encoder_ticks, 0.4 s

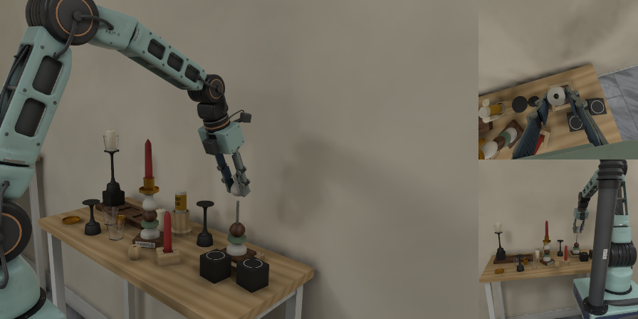R joints 6 17 6 99 -3 40 2, 611 -13 213, 40 -1 -92, -1 -100 1, 40. Torso joints 245. Base. Camera -158 -708 517, 73 65 -22, 67 -74 3
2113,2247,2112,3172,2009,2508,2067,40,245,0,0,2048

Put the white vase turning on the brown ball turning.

2109,2264,2110,3197,2004,2463,2073,30,245,0,0,2048
